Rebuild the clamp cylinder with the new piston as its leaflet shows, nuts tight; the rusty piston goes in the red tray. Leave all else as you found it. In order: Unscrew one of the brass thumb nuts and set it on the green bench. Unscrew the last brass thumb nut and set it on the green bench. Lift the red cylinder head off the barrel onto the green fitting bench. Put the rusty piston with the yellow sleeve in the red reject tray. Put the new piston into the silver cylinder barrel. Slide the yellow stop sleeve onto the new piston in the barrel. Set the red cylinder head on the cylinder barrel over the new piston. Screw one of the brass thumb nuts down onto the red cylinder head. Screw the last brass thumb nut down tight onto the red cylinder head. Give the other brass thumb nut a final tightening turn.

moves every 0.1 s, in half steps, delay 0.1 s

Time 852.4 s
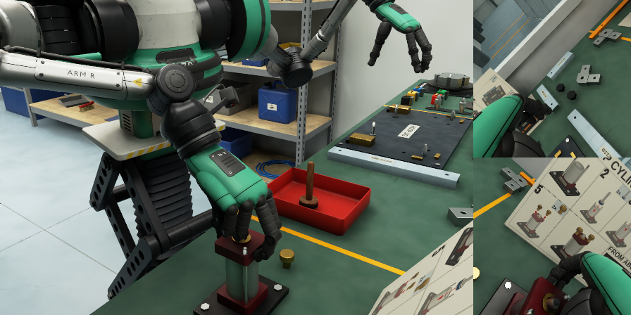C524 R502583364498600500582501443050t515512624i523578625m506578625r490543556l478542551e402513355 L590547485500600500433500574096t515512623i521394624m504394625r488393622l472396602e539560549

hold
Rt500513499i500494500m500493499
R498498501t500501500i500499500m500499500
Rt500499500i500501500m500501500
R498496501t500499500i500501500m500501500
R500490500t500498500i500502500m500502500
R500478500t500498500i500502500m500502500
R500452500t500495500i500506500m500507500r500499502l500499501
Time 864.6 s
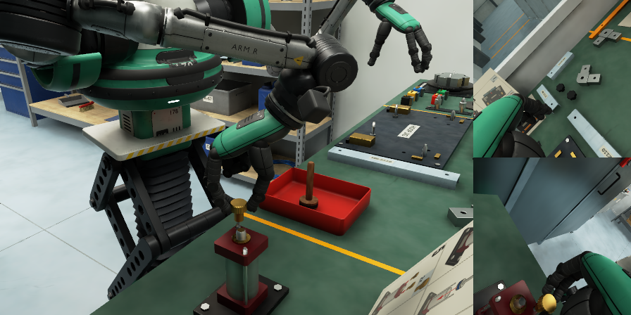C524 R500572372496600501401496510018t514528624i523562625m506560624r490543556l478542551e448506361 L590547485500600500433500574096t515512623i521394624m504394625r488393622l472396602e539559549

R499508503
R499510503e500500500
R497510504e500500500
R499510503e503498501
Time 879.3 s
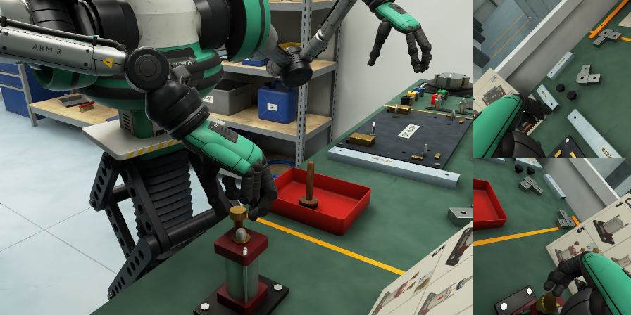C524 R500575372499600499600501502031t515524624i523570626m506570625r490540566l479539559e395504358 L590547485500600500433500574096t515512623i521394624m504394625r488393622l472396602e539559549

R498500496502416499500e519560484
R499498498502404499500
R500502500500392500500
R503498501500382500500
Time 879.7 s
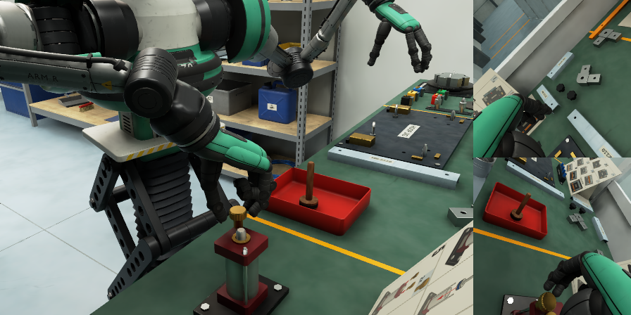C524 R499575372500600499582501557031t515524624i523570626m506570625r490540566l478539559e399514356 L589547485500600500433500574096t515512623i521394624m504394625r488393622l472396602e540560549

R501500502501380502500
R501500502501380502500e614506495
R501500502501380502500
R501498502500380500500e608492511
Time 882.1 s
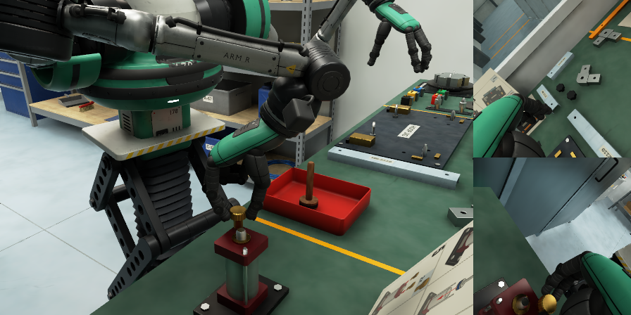C524 R500575372500600500402500522019t514528624i524562625m506562625r490540566l478539559e446508360 L590547485500600500433500574096t515512623i521394624m504394625r488393622l472396602e539559549

R499500498502616499500t502510498r500500497l501501497e452510479
R497500499500620500500t502510498i499493498m500495498r500500497
R499500498500620500500t503512497i499493498r500500497l500500498e418500479
R499500498502620499500t504513497i498492498m500494498r500500497l500500498
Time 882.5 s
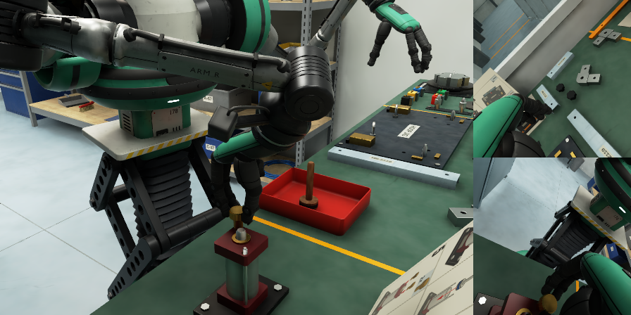C524 R500575372500600500442501581018t514529624i524561626m506563625r490540562l479540555e437510356 L590547485500600500433500574096t515512623i521394624m504394625r488393622l472396602e539560549

R499498498502620499500i498493498l500500498e397496487
R497498499502620499500i498492498r500501497l500501498
R497500499501620497500l500501498e390490504 Le499498503
R497500499501618497500
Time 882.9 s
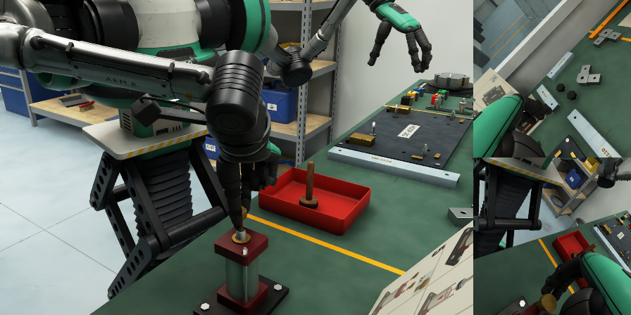C524 R500575372499600500521501598018t514530625i524562626m507563625r490540558l479540553e418509354 L590547485500600500433500574096t515512623i521394624m504394625r488393622l472396602e539559549

R497500499499612498500r500501499l500501499e408480517
R499500498499604498500
R499500498499594498500
R498500501499582498500r499502499
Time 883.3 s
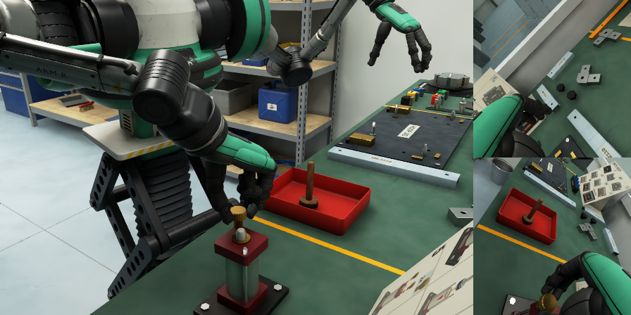C524 R500575372499600500584501554017t515530625i524562626m507563626r490541557l478542551e400506357 L590547485500600500433500574096t515512623i521394624m504394625r488393622l472396602e539559549

R498500501500574500500
R498500501500572500500e489494505
R498500501500576500500e494524496
R498500501498580501500e505540488
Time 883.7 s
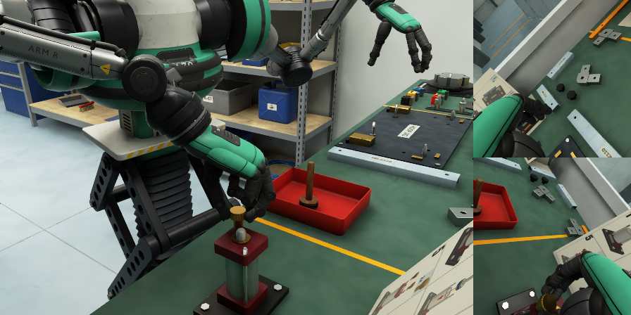C524 R500575372499600500600501502018t515530625i524562626m507563625r490543556l478542551e396501359 L590547485500600500433500574096t515512623i521394624m504394625r488393622l472396602e539559549

R498500501498590501500e525536483
R498500501498604501500
R498500501498616501500
R500500500498620501500
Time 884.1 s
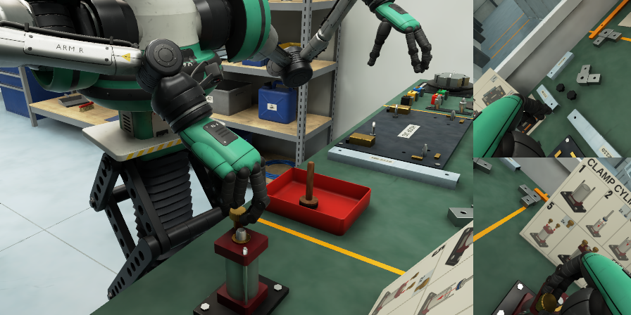C524 R500575372500600501582501443017t515530625i524562626m507563625r490543556l478542551e400508356 L590547485500600500433500574096t515512623i521394624m504394625r488393622l472396602e539559549

R500502500499620503500e633478498
R500500500499620503500e632476510
R500500500499620503500
R499502503500620504500e610480528
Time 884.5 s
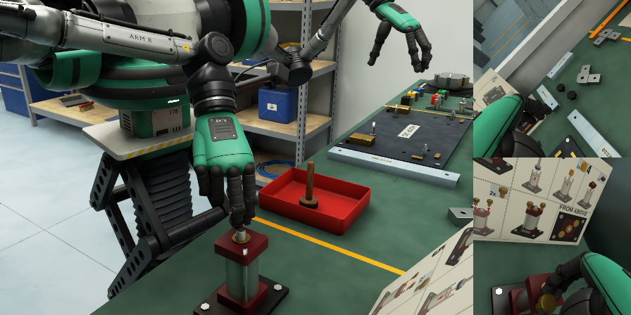C524 R500575372501600501514501401018t515529625i524562626m507562625r490543556l478542551e424504355 L590547485500600500433500574096t515512623i521394624m504394625r488393622l472396602e539559549

R499502503500620504500e597462537
R499500503500620504500e583446546
R501500502501598502500e558464536
R501500502501556502500
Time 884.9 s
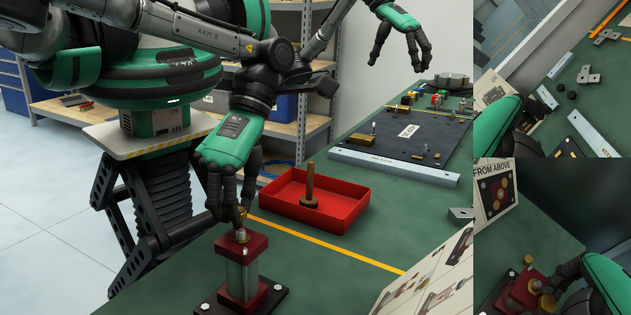C524 R500575372500600500436500423017t515529625i524561626m507562625r490543556l478542551e443498361 L590547485500600500433500574096t515512623i521394624m504394625r488393622l472396602e539559549

Rt504513496
hold
Rt504509498i499493498m499496498
Rt502508498i499495498m499497498
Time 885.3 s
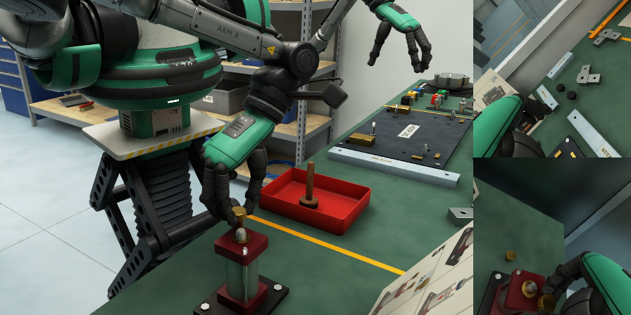C524 R500575372500600500419500441018t516529625i524562626m507562625r490543556l478542551e447496364 L589547485500600500433500574096t515512623i521394624m504394625r488393622l472396602e539559549

R500500500500496500500t501503499i500498499m500499499
R500498500500492500500t499500500i499500500m501500500
R500496500500480500500t500499500i500501500m501501500
R500494500500464500500t500498500i500501500m500502500
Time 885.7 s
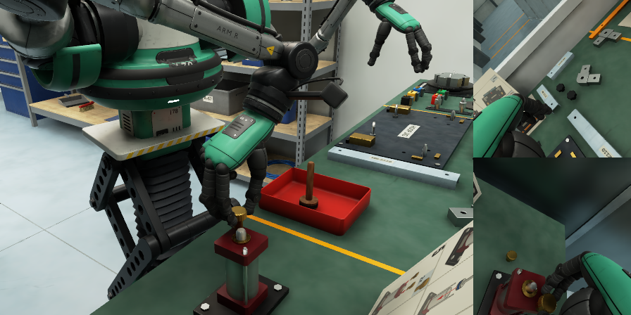C524 R500575372500600500421500439019t516528625i524563626m506563625r490543556l478542551e447496364 L590547485500600500433500574096t515512623i521394624m504394625r488393622l472396602e539559549

R500496500500434500500t500498500i500502500m500503500e471478496
R500498500499404498500t500495500i499505500m500505500r500499501l500500501
R498498501499386498500i499507499m500505500r500498504l501498503e434474488
R498498501499382498500t499498500i500505499l501497504
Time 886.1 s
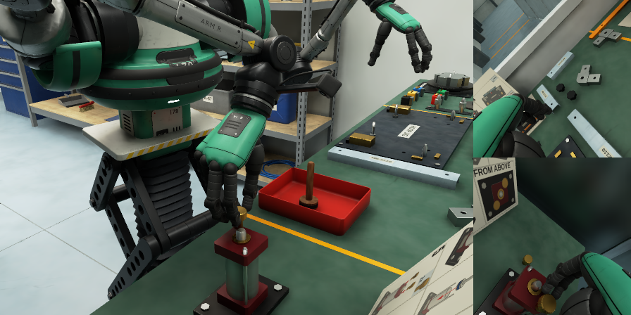C524 R500575372500600500453500412026t516525625i524566626m507566625r490543556l478542551e441492363 L590547485500600500433500574096t515512623i521394624m504394625r488393622l472396602e539559549

R497498499500382500500i500502499r500499506l500499504
R500500500500382500500l500500503e385510479
R500498500499382498500i500499500r500500504l500500503e369540478
R500498500499382498500e363568481
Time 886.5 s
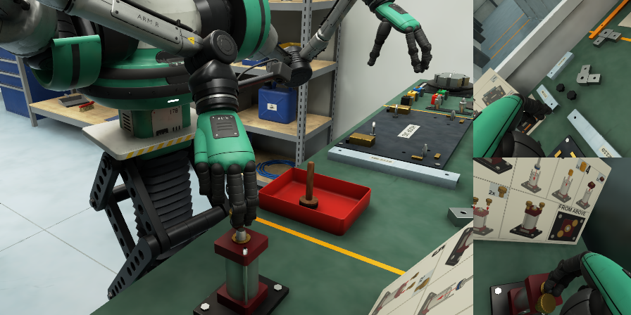C524 R500575372499600500533501406032t515523625i523570625m507570625r490541563l478540556e422491359 L590547485500600500433500574096t515512623i521394624m504394625r488393622l472396602e539559549

R496498497499388498500r500500502l500500502
R496500497499396498500
R499500498501404497500r500500501l501500501
R501500497502414499500
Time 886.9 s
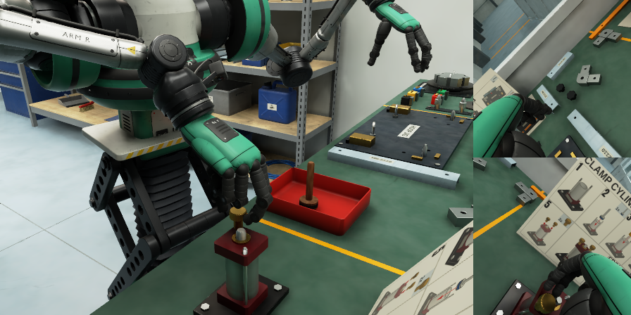C524 R500575372499600499590501456031t515523625i524570625m507570625r490541565l478540559e400502358 L589547485500600500433500574096t515512623i521394624m504394625r488393622l472396602e539559549

R503498496502420499500
R500500496502420499500e491530496
R500500496502418499500e505550488
R498500496502416499500e517560485 Le500500500
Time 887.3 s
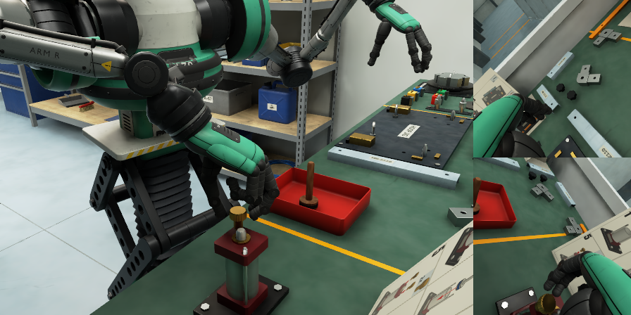C524 R500575372499600498599501514031t515523625i524570625m507570625r490541566l479540559e395506358 L590547485500600500433500574096t515512623i521394624m504394625r488393622l472396602e539559549

R499500498502406499500
R500502500502394499500
R503500501502384499500
R503500501500380500500
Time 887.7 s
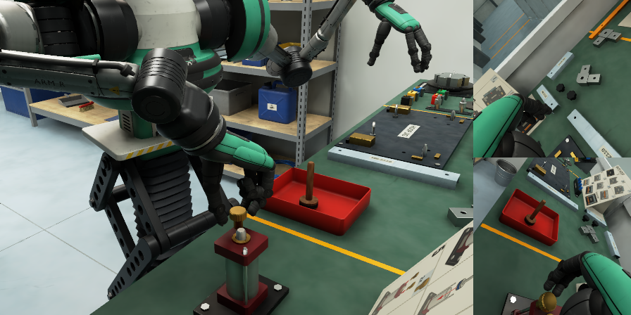C524 R499575371500600499571501571031t515523625i524570625m507570625r490541566l479540559e402515355 L589547485500600500433500574096t515512623i521394624m504394625r488393622l472396602e539559549

R501500502500380500500e606506494
R501500502501380502500
R501498502499380503500e608488511
R500500500496380502500
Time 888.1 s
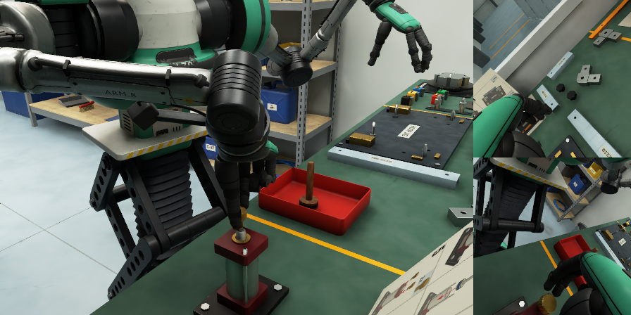C524 R500575372502600501496499600031t515523625i524570625m507570625r490541566l479540559e422517353 L590547485500600500433500574096t515512623i521394624m504394625r488393622l472396602e539559549

R500500500496382502500e589484521
R500502500496382502500e579480523
R500502500496380502500e569464526
R500502500496382502500e551452526
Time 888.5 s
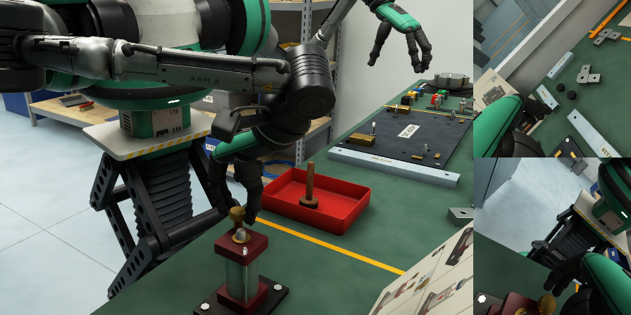C524 R500575372501600501424500565031t515523625i524570625m507570625r490541566l479540559e440515357 L590547485500600500433500574096t515512623i521394624m504394625r488393622l472396602e539559549

R499502498496414502500e535456521
R499498498496458502500
hold
hold
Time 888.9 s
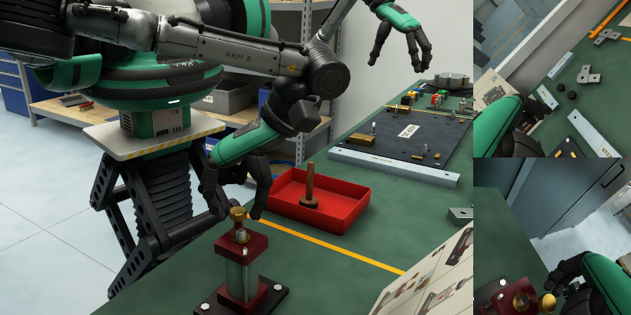C524 R500575372500600501401500511031t515523625i524570625m507570625r490541566l479540559e447507360 L590547485500600500433500574096t515512623i521394624m504394625r488393622l472396602e539559549

hold
hold
Rt500502500m500499500
Rt500506500i500496500m500495500
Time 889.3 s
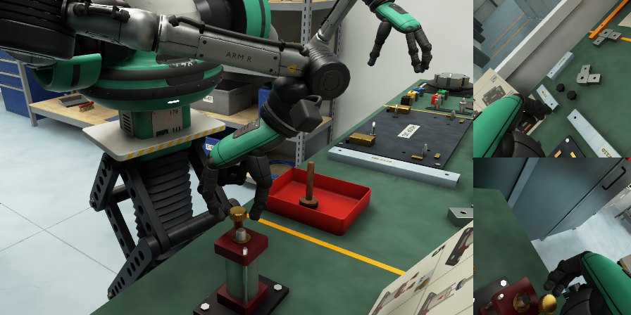C524 R500575372500600500401500511031t515523625i524570625m507570625r490541566l479540559e447507360 L590547485500600500433500574096t515512623i521394624m504394625r488393622l472396602e539559549

Rt500506500
R499500498500502500500t500506500i500496500m500495500
R499500498500504500500t500500499i500496500m500495500
R498500501500506500500i500496500m500495500
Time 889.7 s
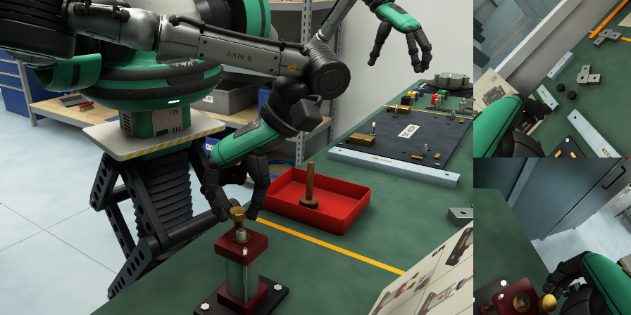C524 R500575372500600500401500511022t514528625i524565625m507564625r490541566l479540559e447507360 L590547485500600500433500574096t515512623i521394624m504394625r488393622l472396602e539559549

R498500501500514500500i500495500m499500500
R500500500500530500500i500495500m500501500
R500500500502564499500t501502500i500500499m500498499e482506491
R499500498502596499500t501507499i499499499m500495499r500500499l500500499
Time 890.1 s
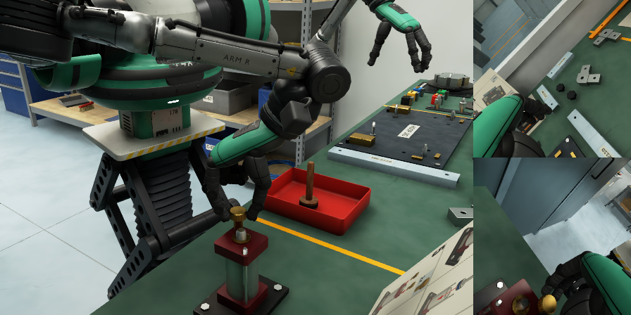C524 R500575372500600500404500526021t514526624i524561626m506563626r490541566l479540559e446508360 L590547485500600500433500574096t515512623i521394624m504394625r488393622l472396602e539559549

R499498498500616500500t501511498i499496499m500493498r500500497l500500497e447508479
R499498498500620500500t501511498i499495499
R499500498500620500500t502511497i499494498m500493497r500500497l501500498e420504478
R499500498502620499500m499492497r500500497l501501498
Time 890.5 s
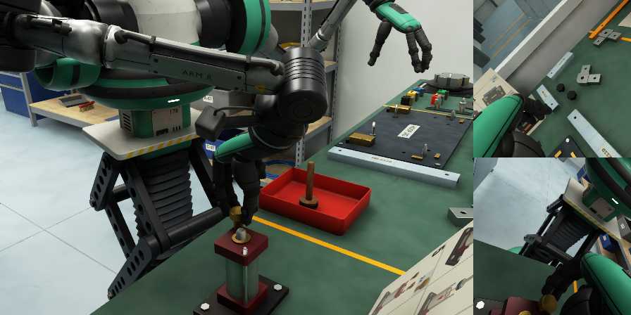C524 R500575372500600500451500587018t514529624i524562625m507562626r490541563l479540557e437510356 L590547485500600500433500574096t515512623i521394624m504394625r488393622l472396602e539559549

R499498498502620499500l501501498e394498486
R498498496501620497500r500500497l500500498
R498498496499620498500l500500498e388486504
R498498496499618498500r500501497l500500498
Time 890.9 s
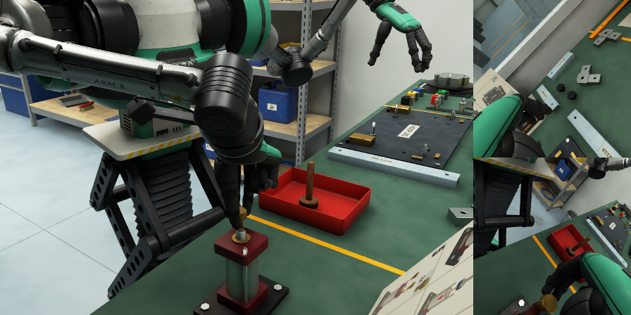C524 R500576372500600500531500595018t514529624i524562625m506562626r490540560l479540554e418510354 L590547485500600500433500574096t515512623i521394624m504394625r488393622l472396602e539559549

R499498498501612497500e408480517
R498500496501606497500i499493498r500501498l500501498
R497498499499594498500
R497498499499582498500
